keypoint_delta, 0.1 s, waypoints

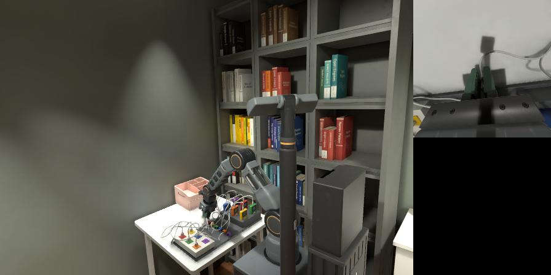R -47 722 1322, -19 95 23, 75 0 66, 10. Base. Camera 762, -1 18 98, 100 6 0

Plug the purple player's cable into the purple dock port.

R507503491501496512486496499 B499500500
